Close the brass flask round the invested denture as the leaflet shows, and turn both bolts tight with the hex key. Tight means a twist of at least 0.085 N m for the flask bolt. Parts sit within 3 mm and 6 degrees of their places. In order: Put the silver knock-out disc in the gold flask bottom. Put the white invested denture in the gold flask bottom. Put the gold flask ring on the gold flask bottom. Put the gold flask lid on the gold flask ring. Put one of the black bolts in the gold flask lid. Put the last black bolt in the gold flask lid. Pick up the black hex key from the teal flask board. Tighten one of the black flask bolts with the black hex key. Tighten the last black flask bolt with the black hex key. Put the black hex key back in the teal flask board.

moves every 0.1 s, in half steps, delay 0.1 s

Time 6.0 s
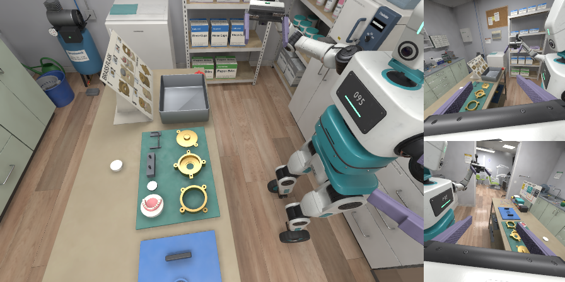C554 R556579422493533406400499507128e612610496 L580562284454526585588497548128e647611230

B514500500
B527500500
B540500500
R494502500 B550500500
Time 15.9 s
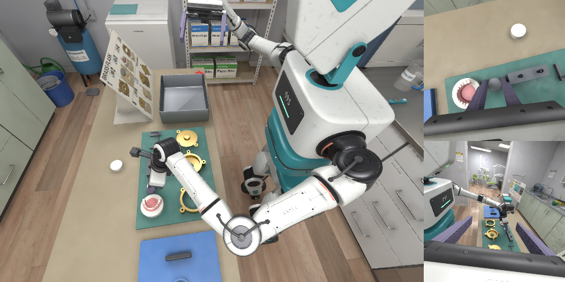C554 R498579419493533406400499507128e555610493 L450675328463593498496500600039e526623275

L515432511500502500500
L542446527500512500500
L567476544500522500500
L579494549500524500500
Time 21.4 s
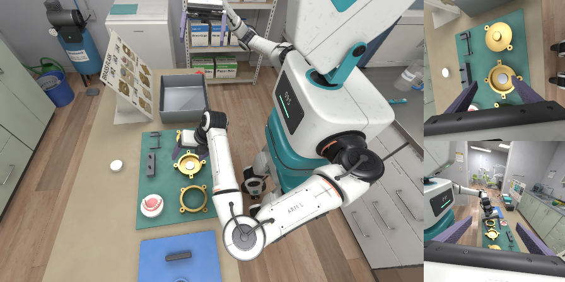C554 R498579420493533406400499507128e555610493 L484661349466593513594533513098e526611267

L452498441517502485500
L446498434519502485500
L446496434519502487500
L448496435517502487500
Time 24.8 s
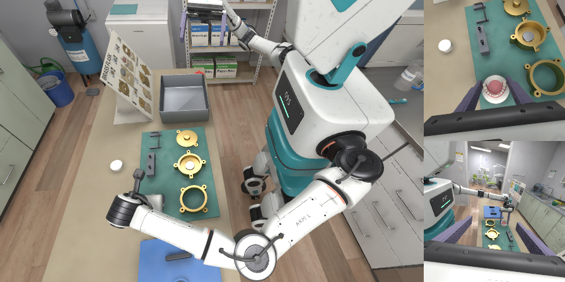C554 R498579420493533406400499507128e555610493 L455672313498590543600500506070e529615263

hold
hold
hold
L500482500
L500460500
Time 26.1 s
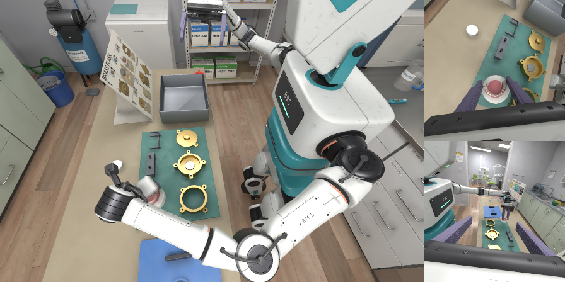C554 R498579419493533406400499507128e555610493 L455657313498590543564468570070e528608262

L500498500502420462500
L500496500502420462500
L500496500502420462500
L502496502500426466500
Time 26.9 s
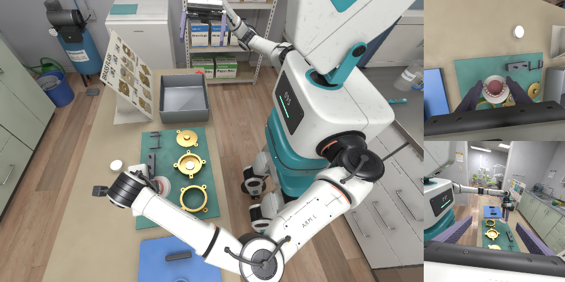C554 R498579419493533406400499507128e555610493 L460657319490593535480464591070e531608259

L548502563477500519500
L548500565475500518500
L548502565475500520500
L546502563477498521500
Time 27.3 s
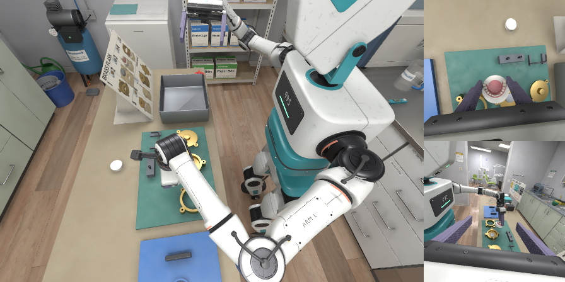C554 R498579420493533406400499507128e555610493 L470658334475595516485480597070e529606261

L548502563477498519500
L546502563477500517500
L541506555479500517500
L533512542483498513500
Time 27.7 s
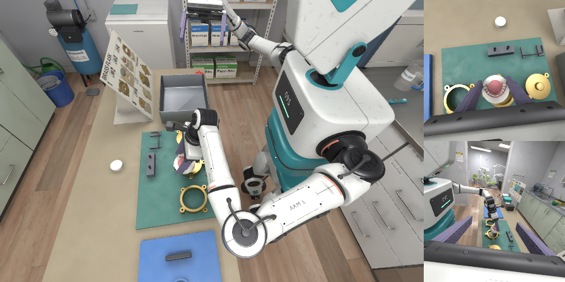C554 R498579420493533406400499507128e555610493 L480659347461592499486495599070e521605274

L519518523490498507500
L506520506
L500514500
hold
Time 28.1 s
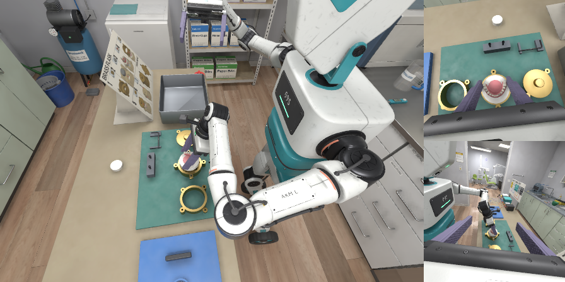C554 R498579419493533406400499507128e555610493 L483663350458590494485500599070e520606279

hold
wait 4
L502500500
L502502500
hold
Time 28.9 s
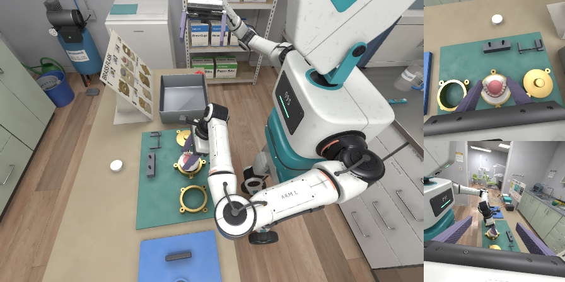C554 R498579420493533406400499507128e555610493 L483663350458590494485499599070e520607279

L500504500
L500506500
L500508498
L500512498
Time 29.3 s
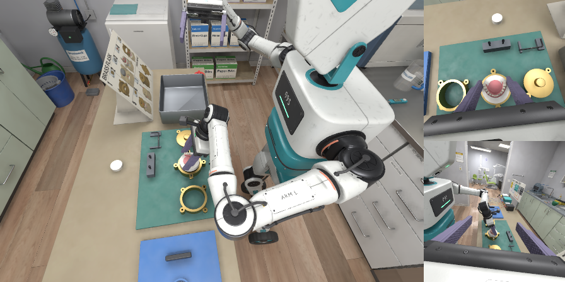C554 R498579420493533406400499507128e555610493 L483664350458590494485499599070e520607279

L500516500
L500518500
L502518502
L500512500
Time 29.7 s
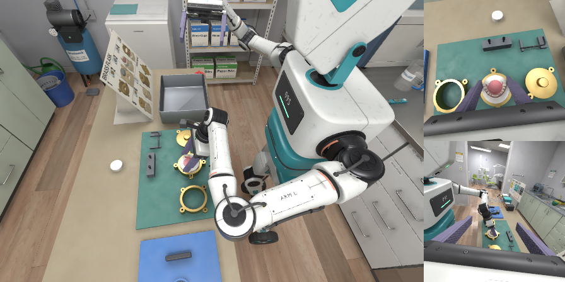C554 R498579420493533406400499507128e555610493 L483668350458590494485500599070e520609279

L500506500
hold
hold
hold
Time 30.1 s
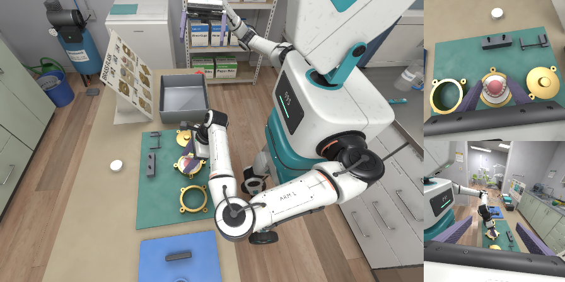C554 R498579420493533406400499507128e555610493 L483670350458590494485499599070e520610279

L500500500500500500515
hold
hold
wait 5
L500486500
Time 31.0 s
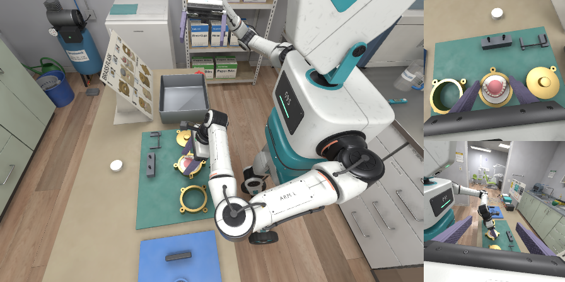C554 R498579420493533406400499507128e555610493 L483669350458590494485499599085e520610279

L500470496
L505456478500502500500
L513454455500504500540
L519472429500504502540
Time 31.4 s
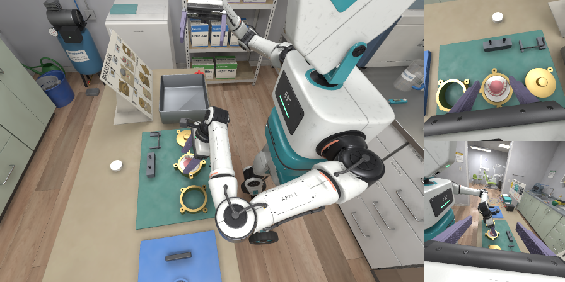C554 R498579420493533406400499507128e555610493 L484662347457590495486499599085e522606274

L524496411500506502540
L524506403498506500540
L524508405498506500523
L522514413498506500500
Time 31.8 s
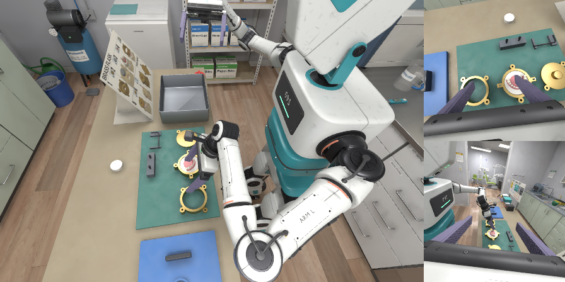C554 R498579419493533406400499507128e555610493 L489661327456590496491500600125e535605253

L519522427
L513528457500502500500
L503526486
L500516500
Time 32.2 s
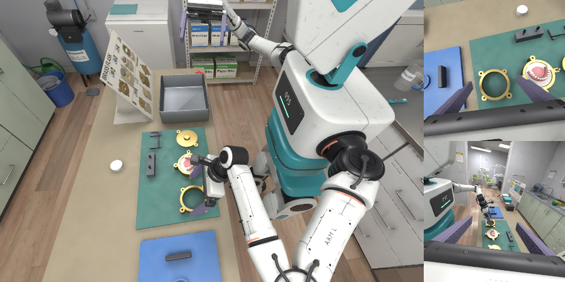C554 R498579419493533406400499507128e555610493 L492666314456590498494499600128e545607244

hold
hold
hold
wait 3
L500504500500500500492
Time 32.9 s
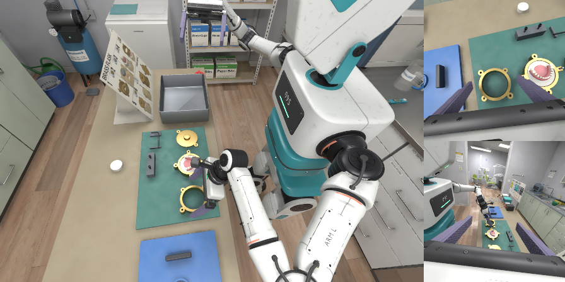C554 R498579420493533406400499507128e555610493 L492667314456590497493500600128e545607244

L500508500
L500512500
L500516498500500498492
L500524498500500498492
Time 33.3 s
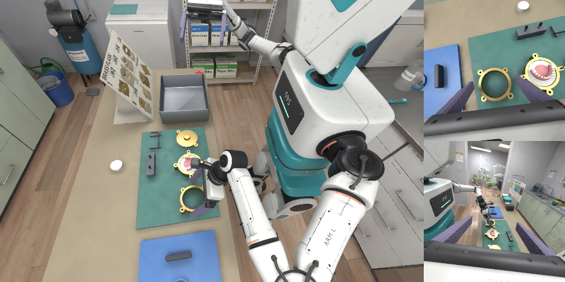C554 R498579420493533406400499507128e555610493 L492669314456590497493500600114e545608244

L500532500
L500530502
L502522500e498500504
L500510500e498496502
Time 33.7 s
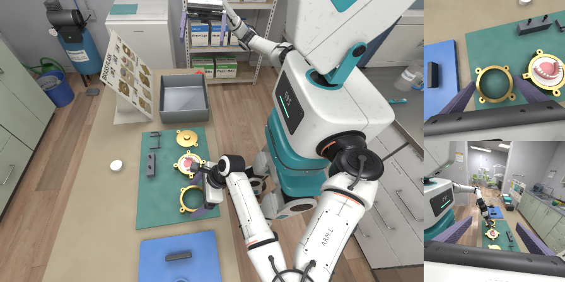C554 R498579419493533406400499507128e555610493 L492675314457590497493500600112e545610245

hold
hold
L500500498500500500492
hold
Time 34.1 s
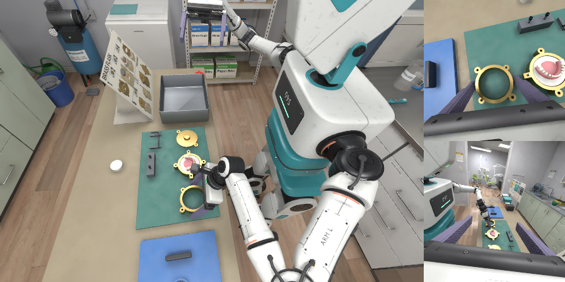C554 R498579420493533406400499507128e555610493 L492676314457590497493500600112e545610245

hold
L502500500500500500492
hold
L500500500500500500492
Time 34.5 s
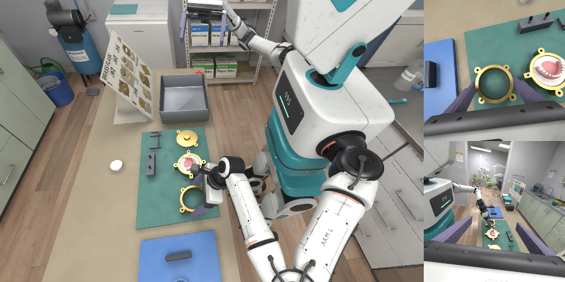C554 R498579420493533406400499507128e555610493 L492676314456590497493500600100e545610244

hold
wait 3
L500490500
L500474500
L498438504
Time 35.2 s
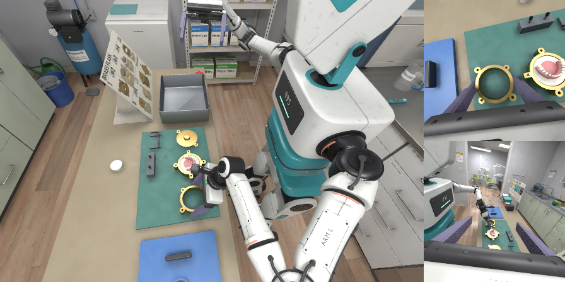C554 R498579419493533406400499507128e555610493 L492674314457590497493500600100e545610244

L497416512500502502500
L496426530500514502500
L493454546500526502500
L488480557500532502500
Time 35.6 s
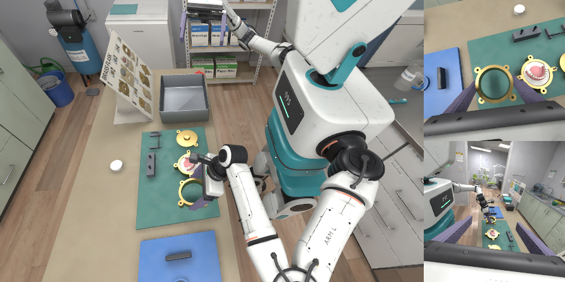C554 R498579419493533406400499507128e555610493 L492661318457590501501500600100e541604246

L490492563500534502500
L490494567500536502500
L492494568500536500500e472496528
L492496566502536500500e476496527
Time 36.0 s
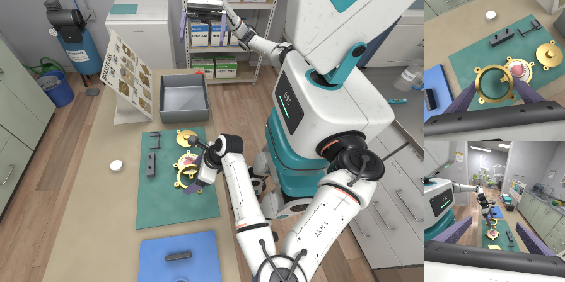C554 R498579419493533406400499507128e555610493 L489660333459590512528500596100e535604253

L492496566502536502500e478498525
L492496564502534502500e476498533
L492494560500532502500
L495502542500522500500
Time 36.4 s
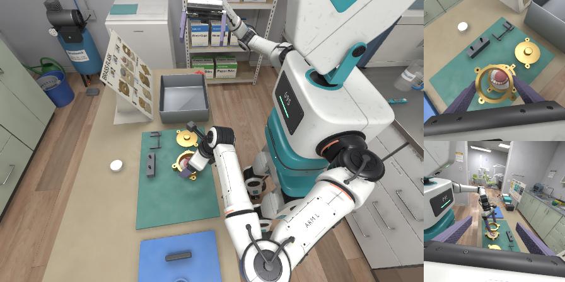C554 R498579419493533406400499507128e555610493 L487660347463590523553500585100e529604260

L499508520502510500500
L502506506
hold
L502496498500500502500
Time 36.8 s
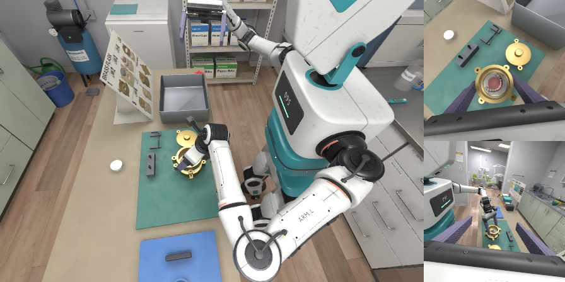C554 R498579419493533406400499507128e555610493 L487662351465590526559499581100e529606261

hold
hold
L500494500
hold
hold
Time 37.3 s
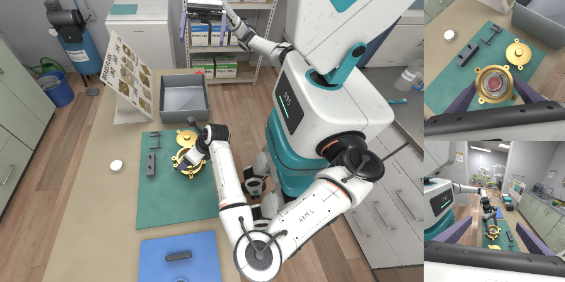C554 R498579420493533406400499507128e555610493 L487662351465590526559500581100e529606261

hold
L500500500
L500504500
L502510500
L502512500
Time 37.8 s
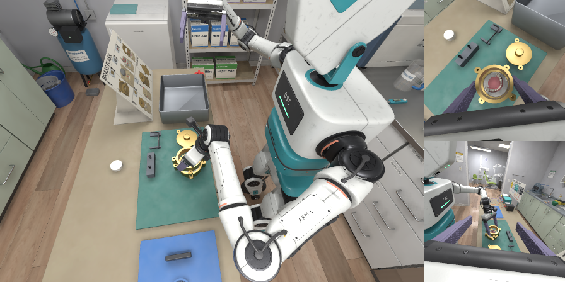C554 R498579420493533406400499507128e555610493 L487664351465590526559500581100e529607261

L502510500
L500508500
L500510500
L502514500
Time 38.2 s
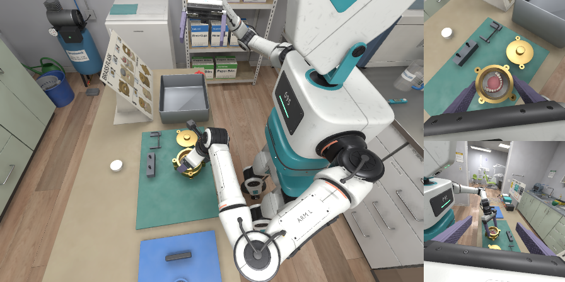C554 R498579419493533406400499507128e555610493 L487667351465590526559500581100e529608261

L500510500
L500502500
L500498500
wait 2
L500502500500500500518
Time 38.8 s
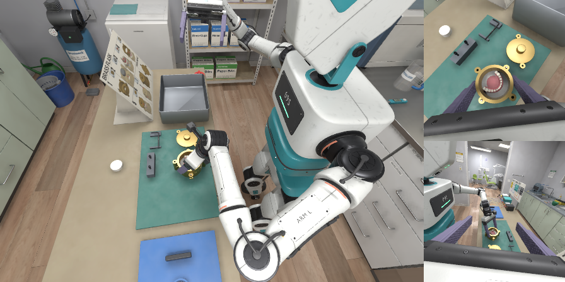C554 R498579419493533406400499507128e555610493 L487669351465590526559500581100e529609261

hold
hold
hold
hold
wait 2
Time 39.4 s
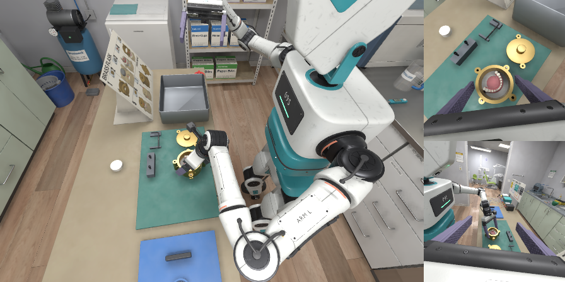C554 R498579420493533406400499507128e555610493 L487669351465590526559500581118e529609261

hold
hold
hold
L502500500
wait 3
R485512491502506498460 L500486500
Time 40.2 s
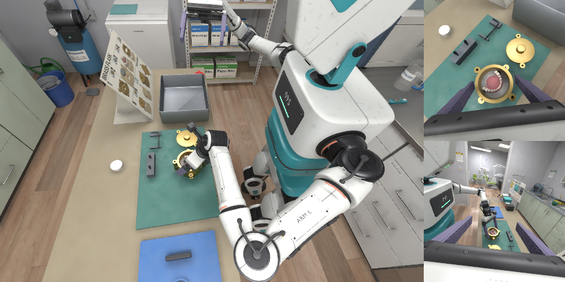C554 R498579420493533406400499507128e555610493 L487669351465590526559500581118e529609261

R465524482506514494460 L500472498
R446538473509522489460 L500456494502502502500
R432546466511530487460 L503450490504506504510
R430552464513532487460 L507468484510512507500
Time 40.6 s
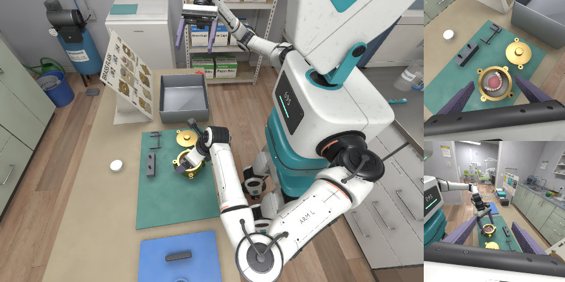C554 R487587414481540410403506523084e552611492 L487661350464589528561500579118e530606259

R434554466513532489473 L510490477515520511500
R436556464513532489500 L512502471517524513500
R440558466513534487500 L514502469519524515500
R446560469513534487500 L516502469519522515500
